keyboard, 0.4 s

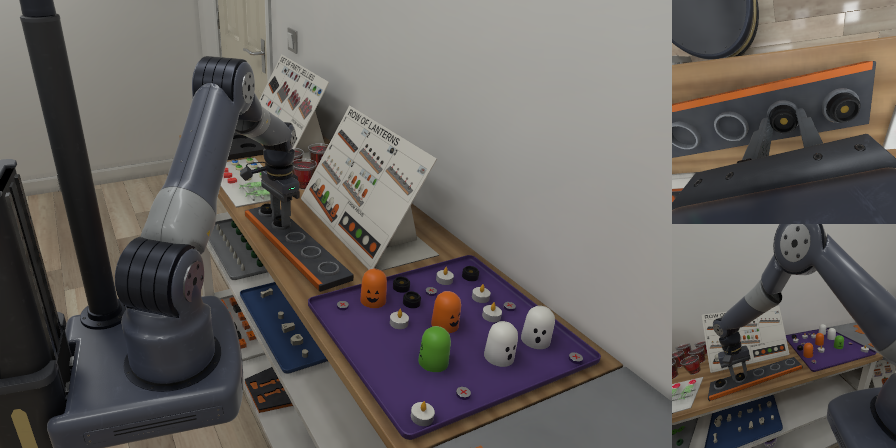R -127 698 1286, 0 100 0, -59 0 81, 37. Base. Camera 738, 1 48 87, 100 -2 0

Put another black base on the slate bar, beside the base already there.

> f1 z15
